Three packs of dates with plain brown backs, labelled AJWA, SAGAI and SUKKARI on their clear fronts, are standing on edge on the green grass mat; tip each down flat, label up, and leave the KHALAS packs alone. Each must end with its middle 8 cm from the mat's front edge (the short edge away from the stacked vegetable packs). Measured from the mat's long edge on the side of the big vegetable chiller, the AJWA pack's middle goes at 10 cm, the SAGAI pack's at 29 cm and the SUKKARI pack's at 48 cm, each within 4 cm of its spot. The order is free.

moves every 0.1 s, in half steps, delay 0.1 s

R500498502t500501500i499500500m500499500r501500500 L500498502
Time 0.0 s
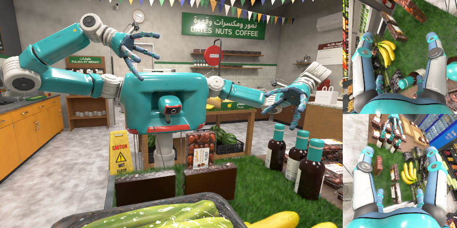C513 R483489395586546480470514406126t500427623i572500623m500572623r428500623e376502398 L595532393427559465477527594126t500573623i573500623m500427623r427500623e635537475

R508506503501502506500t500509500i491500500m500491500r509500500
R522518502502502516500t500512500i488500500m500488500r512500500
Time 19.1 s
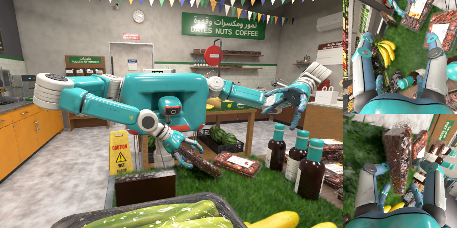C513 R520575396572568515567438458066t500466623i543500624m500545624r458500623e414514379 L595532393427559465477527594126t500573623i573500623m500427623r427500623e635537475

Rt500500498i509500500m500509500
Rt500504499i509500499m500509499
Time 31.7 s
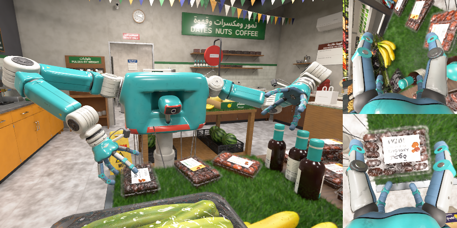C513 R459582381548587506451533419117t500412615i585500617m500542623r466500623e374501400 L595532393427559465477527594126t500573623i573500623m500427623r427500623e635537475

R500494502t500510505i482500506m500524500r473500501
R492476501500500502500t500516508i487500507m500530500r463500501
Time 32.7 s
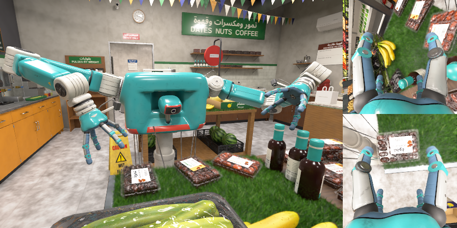C513 R451557380542591505448529419126t500427623i573500623m500573623r428500623e367491411 L595532394427559465477527594126t500573623i573500623m500427623r427500623e635537475

R498490500
hold
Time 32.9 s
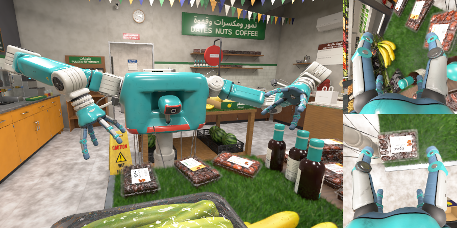C513 R450555380541591506449528419126t500427623i573500623m500573623r428500623e367490412 L595532394427559465477527594126t500573623i573500623m500427623r427500623e635537475

hold
hold
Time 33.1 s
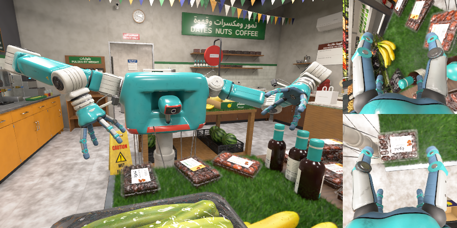C513 R450554380540591506449528419126t500427623i573500623m500573623r428500623e367490412 L595532393427559465477527594126t500573623i573500623m500427623r427500623e635537475

hold
hold
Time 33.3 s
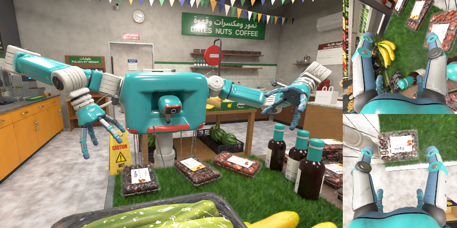C513 R450554380541591506449528419126t500427623i573500623m500573623r428500623e367490412 L595532394427559465477527594126t500573623i573500623m500427623r427500623e635537475

hold
hold
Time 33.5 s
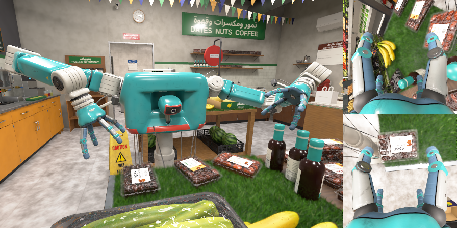C513 R450554380541591506449528419126t500427623i573500623m500573623r428500623e367490412 L595532393427559465477527594126t500573623i573500623m500427623r427500623e635537475

hold
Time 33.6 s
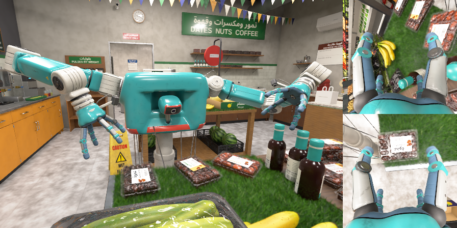C513 R450554380541591506449528419126t500427623i573500623m500573623r428500623e367490412 L595532393427559465477527594126t500573623i573500623m500427623r427500623e635537475

hold
hold
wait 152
done
